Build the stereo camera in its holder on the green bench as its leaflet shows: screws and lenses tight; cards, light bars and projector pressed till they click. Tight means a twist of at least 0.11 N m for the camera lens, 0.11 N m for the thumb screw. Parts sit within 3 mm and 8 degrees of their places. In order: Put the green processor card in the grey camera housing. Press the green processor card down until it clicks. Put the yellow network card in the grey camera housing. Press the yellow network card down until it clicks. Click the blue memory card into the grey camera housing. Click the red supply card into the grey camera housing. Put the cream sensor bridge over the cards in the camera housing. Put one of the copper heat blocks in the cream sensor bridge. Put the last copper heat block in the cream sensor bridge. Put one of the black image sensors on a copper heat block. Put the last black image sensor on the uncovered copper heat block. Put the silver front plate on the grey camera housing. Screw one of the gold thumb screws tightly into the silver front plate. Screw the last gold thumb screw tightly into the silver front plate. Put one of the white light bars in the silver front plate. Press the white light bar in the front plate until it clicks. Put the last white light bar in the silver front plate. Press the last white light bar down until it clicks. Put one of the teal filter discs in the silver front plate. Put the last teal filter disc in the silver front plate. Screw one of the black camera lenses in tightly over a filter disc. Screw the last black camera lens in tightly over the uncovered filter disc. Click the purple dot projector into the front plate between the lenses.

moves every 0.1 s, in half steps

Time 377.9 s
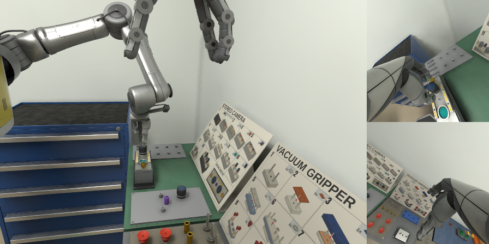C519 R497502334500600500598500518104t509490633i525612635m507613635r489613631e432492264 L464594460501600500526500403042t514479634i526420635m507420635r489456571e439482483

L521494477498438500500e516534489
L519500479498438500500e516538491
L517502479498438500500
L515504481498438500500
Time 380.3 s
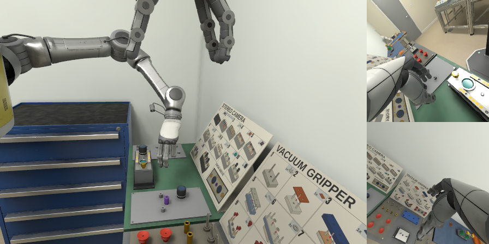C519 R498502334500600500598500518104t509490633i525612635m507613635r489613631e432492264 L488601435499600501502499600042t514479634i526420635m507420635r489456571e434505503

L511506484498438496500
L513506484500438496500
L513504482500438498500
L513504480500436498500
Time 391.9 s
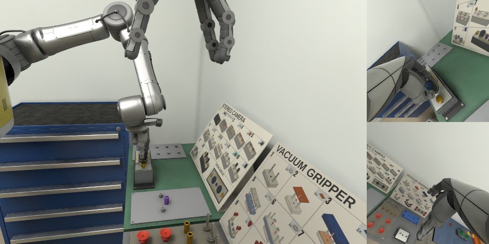C519 R498502334500600500598500518104t509490633i525612635m507613635r489613631e432492264 L466600445501600500502500400024t515471634i526430635m506430635r489454560e443484468

Lt498487497i499506498m500506498
Lt499495499i500502499m500502499
Lt500501500i500499500m500499500
hold
Li500499500m500499500
Lt500501500i500499500m500499500
Lt500503500i500497500m500497500
Lt499507500i500493500m500491500r500501503
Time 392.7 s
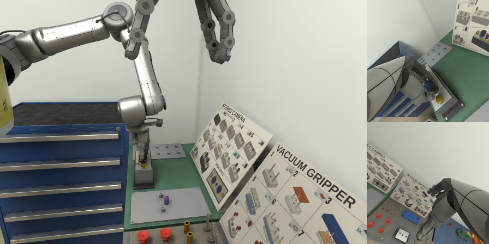C519 R498502334500600500598500518104t509490633i525612635m507613635r489613631e432492264 L466600445501600500503500400029t515474634i526428635m506428636r489454560e443484468

Lt499505500m500493500r500502506
Lt500502500r500503507
L496498500500496500500r500501506
L496496502500474500500t500499500r500500505
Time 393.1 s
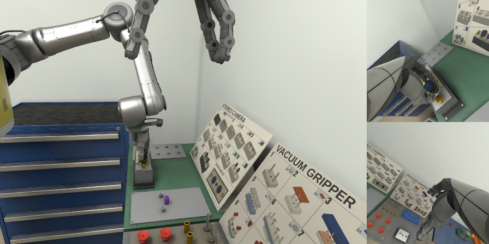C519 R497502334500600500598500518104t509490633i525612635m507613635r489613631e432492264 L466600445501600500506500400040t514478634i526421635m506421635r489457568e443485468

L498494502498448500500
L500492502498418500500r500500502
L498494502498396500500
L498496502498386502500e503546538
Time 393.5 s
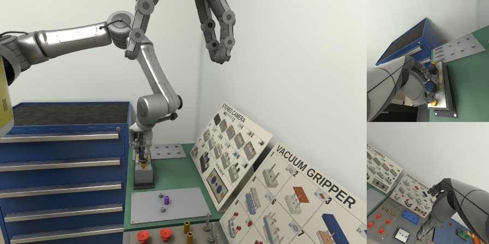C519 R498503334500600500598500518104t509490633i525612635m507613635r489613631e432492264 L466599445501600500556499417040t514477634i526421635m506421636r489456571e444491473

L498498502498386502500
L498498502498386500500
L496498502498384500500
L496498502498384500500e475524575
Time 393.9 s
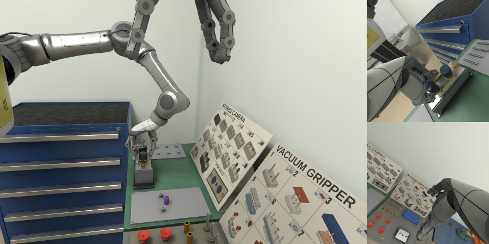C519 R498503334500600500598500518104t509490633i525612635m507613635r489613631e432491264 L466599445501600501599500487040t514477634i526421635m506421636r489456571e442498485

L498500504498384500500
L498498504498384500500
L496498502496384498500
L496498502496384498500e441496588
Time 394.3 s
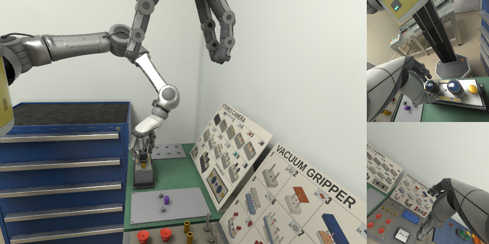C519 R498503334500600500598500518104t509490633i525612635m507613635r489613631e432492264 L466599445500600501567499574040t514477634i526421635m506421636r489456571e433499503

L496498502496384498500
L496498502498384498500
L494498502498384498500
L496498500496384498500
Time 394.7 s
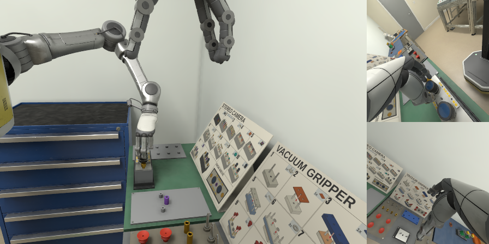C519 R497502334500600500598500518104t509490633i525612635m507613635r489613631e432492264 L466599446500600501499499600040t514477634i526421635m506421636r489456571e421495518

L496498500496386498500
L496496498498386498500
L498496498500384498500e505476486
L498496498500384496500e512514494
